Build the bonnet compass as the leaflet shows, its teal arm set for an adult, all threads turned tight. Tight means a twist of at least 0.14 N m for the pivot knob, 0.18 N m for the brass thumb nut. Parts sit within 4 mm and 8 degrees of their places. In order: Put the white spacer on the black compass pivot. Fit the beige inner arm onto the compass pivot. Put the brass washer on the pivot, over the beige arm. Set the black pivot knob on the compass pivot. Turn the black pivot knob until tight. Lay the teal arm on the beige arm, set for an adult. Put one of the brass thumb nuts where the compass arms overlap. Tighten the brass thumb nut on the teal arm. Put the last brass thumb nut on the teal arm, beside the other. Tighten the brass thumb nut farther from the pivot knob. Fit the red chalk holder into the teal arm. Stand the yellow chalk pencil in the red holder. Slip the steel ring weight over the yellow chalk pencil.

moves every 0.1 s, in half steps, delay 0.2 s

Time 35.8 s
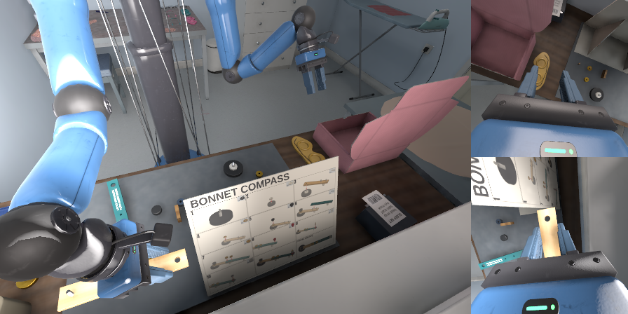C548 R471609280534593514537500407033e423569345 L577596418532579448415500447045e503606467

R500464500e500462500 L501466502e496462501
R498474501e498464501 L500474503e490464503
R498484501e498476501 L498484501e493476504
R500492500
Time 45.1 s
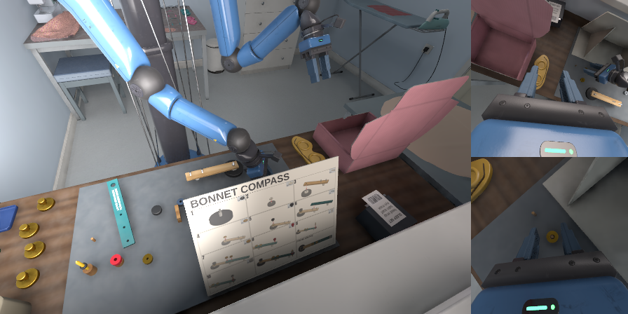C548 R540658361556582490483500402044e438582396 L577586418532579448415500447045e502594467

hold
hold
R500514500500502500500
R499528498
R499530498
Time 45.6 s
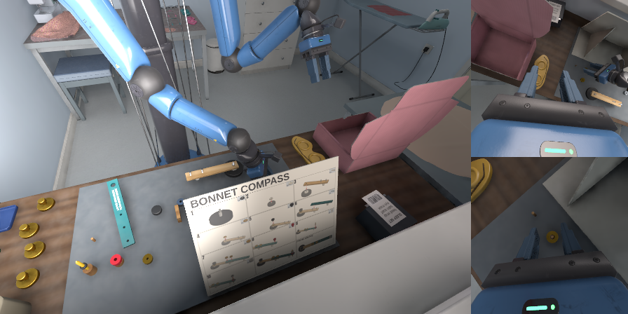C548 R541658361556582490482500402044e438582396 L577586418532579448415500447045e502594467

R500524497
hold
R498504501
hold
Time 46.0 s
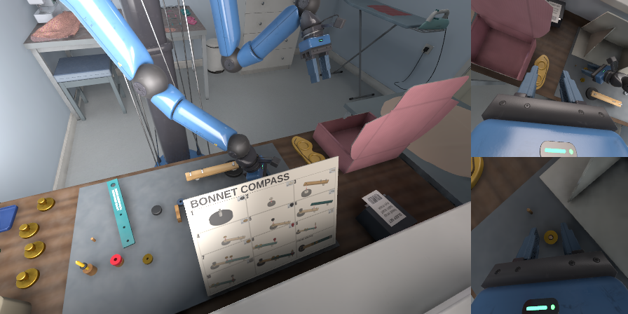C548 R541664360556582490482500402044e442580395 L577586418532579448415500447045e502594467

R500498500500500500476
R500498500
hold
hold
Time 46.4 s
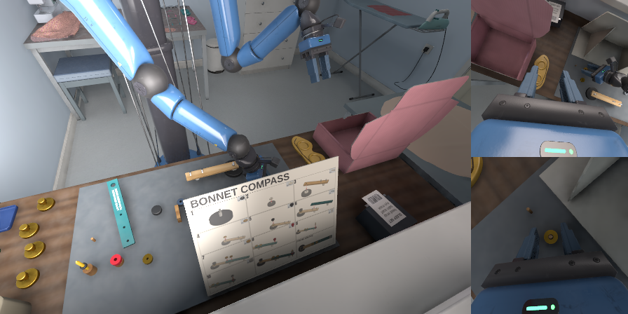C548 R541664360556582490482500402041e442580395 L577586418532579448415500447045e502594467

hold
hold
R500500500500500500493
R500500500500500500504
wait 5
R500486500
R498472501
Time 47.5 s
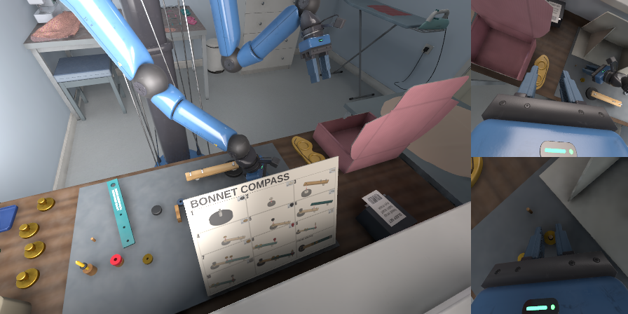C548 R541664360556582490482500402025e442580395 L577586418532579448415500447045e502594467

R493466504500498500500
R485468505500492500500
R475472511500476500500
R466476516500458500500
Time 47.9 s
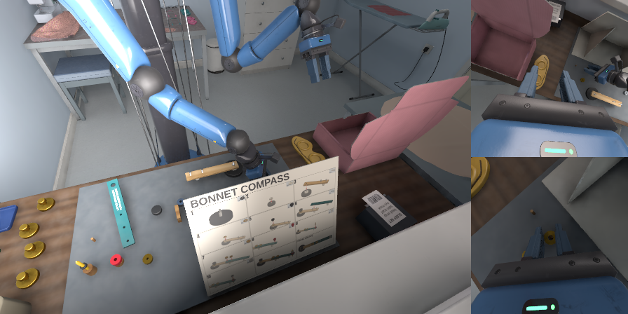C548 R539658361556582491484500401025e436583397 L577586418532579448415500447045e502594467

R459480519500444500500
R454482523502436499500
R453484525503436500500
R453488522501442502500
